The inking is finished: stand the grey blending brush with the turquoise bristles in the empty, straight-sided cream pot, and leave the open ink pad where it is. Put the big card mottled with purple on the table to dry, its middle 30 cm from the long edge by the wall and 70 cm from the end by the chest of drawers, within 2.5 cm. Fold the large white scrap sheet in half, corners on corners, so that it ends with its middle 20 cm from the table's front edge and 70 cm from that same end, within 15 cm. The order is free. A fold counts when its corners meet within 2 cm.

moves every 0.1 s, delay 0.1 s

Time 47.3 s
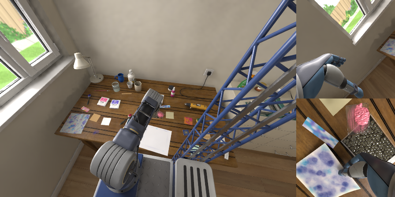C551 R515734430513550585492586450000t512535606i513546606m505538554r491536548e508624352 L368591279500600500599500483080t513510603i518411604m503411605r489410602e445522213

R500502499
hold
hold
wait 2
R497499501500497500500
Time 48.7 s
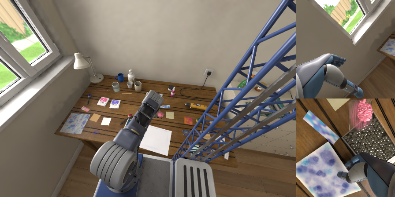C551 R513733432509550586495587450004t513528604i513551605m505536562r492534555e509626351 L368591279500600500599500483080t513510603i518411604m503411605r489410602e445522213

R500497501t500493500
R501496501t500491500i500508500
R501496501t500495500i499504500
R501496501t500493500i499506500
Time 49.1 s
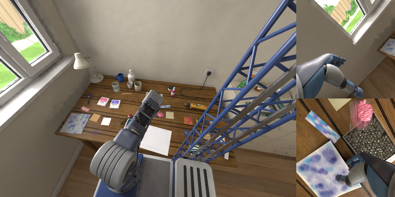C551 R513732433509550586495587450018t512518604i513561605m505536562r492534556e509626351 L368591279500600500599500483080t513510603i518411604m503411605r489410602e445522213

R501496502i500505500
R501496502t500493500i500507500
R500496501
R500496501t500493500i500506500
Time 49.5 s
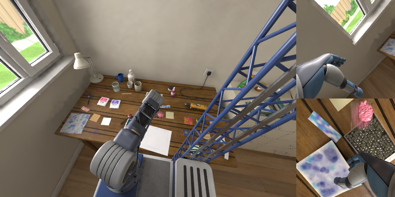C551 R513731434509550586495587450028t512511604i512567605m505536562r492534556e509626351 L368591279500600500599500483080t513510603i518411604m503411605r489410602e445522213

R501496501t500495500
R501496501t500493500i500506500
R501496501i500505500
R501496501t500494500i500507500
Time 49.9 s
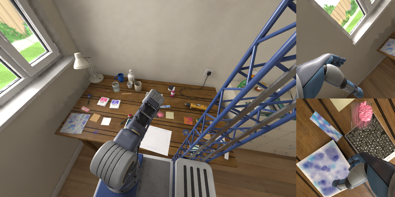C551 R513729434509550586495587450038t512504604i512574605m505536562r492534556e509625351 L368591279500600500599500483080t513510603i518411604m503411605r489410602e445522213

R501496501
R500497498
R500498493
R499498488
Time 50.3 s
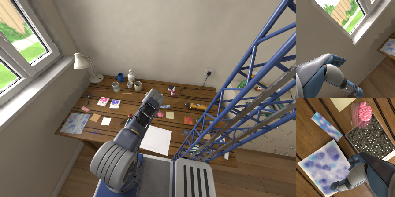C551 R513728434509550586495587450048t512498604i512581605m505536562r492534556e510623351 L368591279500600500599500483080t513510603i518411604m503411605r489410602e445522213

R498497483
R497494478
R496491473
R495484468
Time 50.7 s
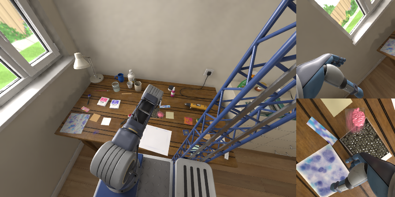C551 R512727428509550586495587450048t512498604i512581605m505536562r492534556e507615353 L368591279500600500599500483080t513510603i518411604m503411605r489410602e445522213

R496478463498500500500t500501500i500498500e455460511
R497479459496501500500i500499500e473464503
R498487454493501501500i500499500e490471498
R498495452489501501500t500506501i500495501m500500499r500500499e503479496
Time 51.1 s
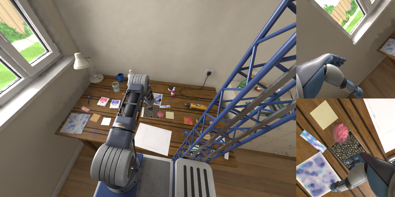C550 R508719413508552585495585448046t512499605i512580605m505536562r492534556e488597359 L366590279500600500599500484080t513510603i518411604m503411605r489410602e444521214

R499500450487501501500t500502500i500497500m500501500r500501500
R499503450486501502500t500503500i500497500r500500499
R498504450486500502500m500500501r500500501
R498503450487500502500t500502500i500498500r500499500
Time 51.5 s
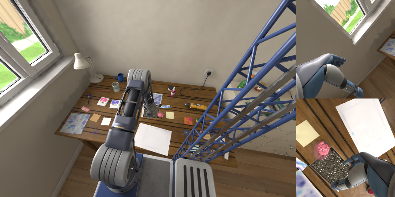C551 R509720390509567574492574433042t512502605i512576606m505537562r492534555e494591355 L368591278500600500599500483080t513510603i518411604m503411605r489410602e445522213

R498503449486501502500
R499503450486501502500t500503500i500497500m500500499r500500499
R499503450486501502500t500502500i500498500m499500500r500501500
R498504450486501502500t500502500i500497500
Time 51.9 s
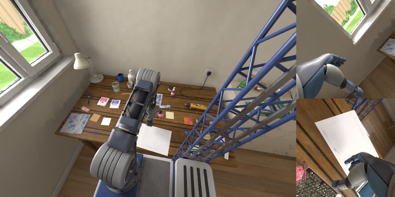C551 R508722367508581558490559420038t512504605i513574606m505537562r492533555e504588352 L368591279500600500599500483080t513510603i518411604m503411605r489410602e445522213

R498504450486501502500t500502500r500500501
R498504450487501502500i500497500r500499500
R498504450487501502500t500502500i500499500m501500500
R499505450487500502500t500502500i500497500
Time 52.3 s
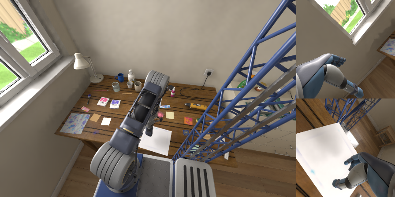C551 R507724345506591540487541410034t512507605i513571606m505537562r492534556e513590348 L368591279500600500599500483080t513510603i518411604m503411605r489410602e445522213

R498507452487500502500i500499500
R498513456490501501500t500503500i500496500m500500499r500501500
R497517463494501501500t500501500i500501500m499500500
R497516474
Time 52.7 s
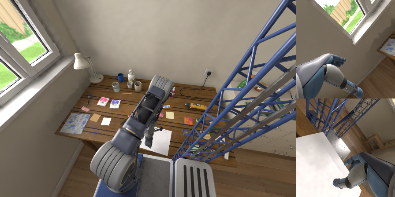C551 R506728324504597523485524404031t512509605i513568606m505537562r492533555e517597348 L368591279500600500599500483080t513510603i518411604m503411605r489410602e445522213

R499512484499500500500
R500506492
Rm501500500
hold
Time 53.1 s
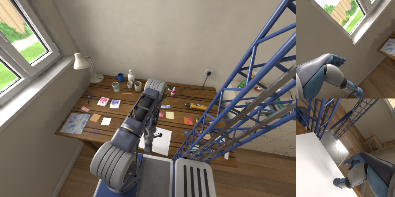C551 R505733316504598521485521403031t512509605i513570606m505537562r492534555e511604351 L368591279500600500599500483080t513510603i518411604m503411605r489410602e445522213

hold
R501503500
R501507500
R501510499
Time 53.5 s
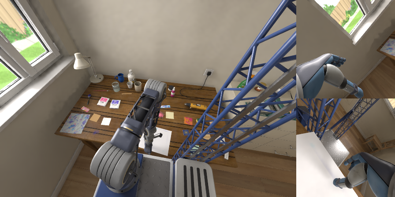C551 R505735316504598521485521403031t512509605i513570606m506537562r492534555e511605351 L368591279500600500599500483080t513510603i518411604m503411605r489410602e445522213

R501510500
R501508500
R500506498
R500505494504500500500t501505500i501495500m500500499r500500499
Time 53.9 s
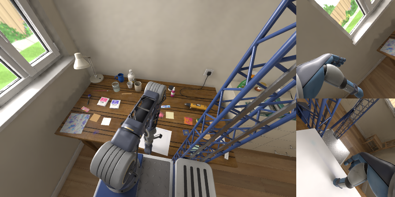C551 R505738316504598521485521403032t512509605i513570606m506537562r492534555e512609351 L368591279500600500599500483080t513510603i518411604m503411605r489410602e445522213

R500504492508500500500i500495500m500500497r500500497e432517523
R500503489512500499500e426528517
R502504487516501499500t501508500i500498500m500500497r500500498e437539507 L501499499
R503504487518500498500t500509499i500497499m500500497r500500498e456542499
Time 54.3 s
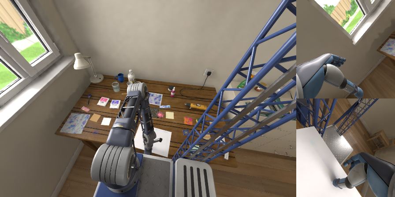C551 R505740312504594535485535408029t512509605i513565606m506537560r492534552e488616359 L368591279500600500599500483080t513510603i518411604m503411605r489410602e445522213

R503503486518500498500t501508499e476541494
R504503487518500498500t501508499i500497499m500500498r500501498e490539492
R503503488516500498500t501506500i500497500
R503501493510500499500t500507500i500497500
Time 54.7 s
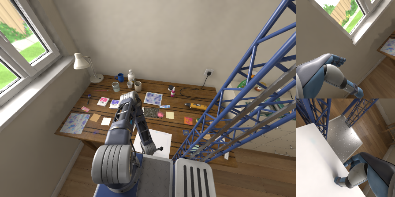C551 R506741308507581558486559420023t512514604i513562605m506537557r492535550e476633357 L368591278500600500599500483080t513510603i518411604m503411605r489410602e445522213

R502499498505500499500t500505500
R501498501t500506500i500497500
R501497501i500497500
R501497502m500500506r500499506
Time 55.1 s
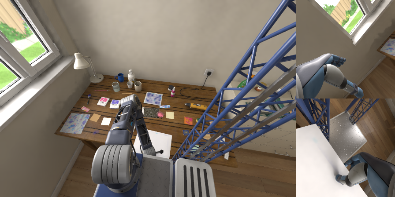C551 R506740307508577564486564425014t513521604i513558605m506537556r492535550e476639355 L368591278500600500599500483080t513510603i518411604m503411605r489410602e445522213

R501498502t500504500i500497500
R501498502
R502497502t500504500i500497500
R501497501t500504500
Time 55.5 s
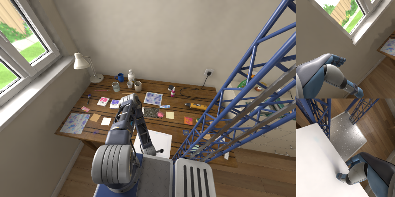C551 R507739309508577564486564425008t513525604i513555605m506537562r492534556e476637356 L368591279500600500599500483080t513510603i518411604m503411605r489410602e445522213

R501497501t500504500i500497500
R501496502t500504500
R501495502t500504500i500497500
R501496502t500504500i500497500
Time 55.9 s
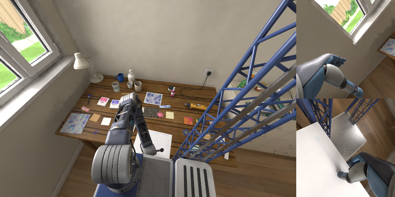C551 R507738309508577564486564424003t513529604i513552605m506537562r492534556e476636356 L368591279500600500599500483080t513510603i518411604m503411605r489410602e445522213

R501497501t500504500
Rt500504500i500497500
Rt500504500i501497500
Rt500504500
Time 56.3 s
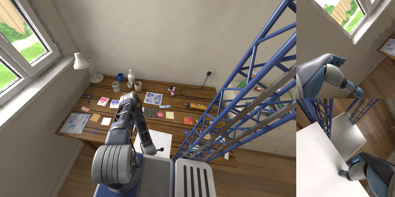C551 R507737310508577564486564424000t513534604i513549605m506537562r492534556e476634357 L368591279500600500599500483080t513510603i518411604m503411605r489410602e445522213

Rt499504500i500497500
Rt500505500i500497501
Ri500496500
Rt500505499i501493499
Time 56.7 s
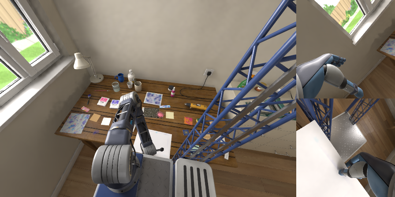C551 R507737310508577564486564425000t512536605i513548606m506537562r492534556e476634357 L368591279500600500599500483080t513510603i518411604m503411605r489410602e445522213

Ri501492498
hold
Rt500509498r500500499
Rt501512497i502491497m500500498r500500497
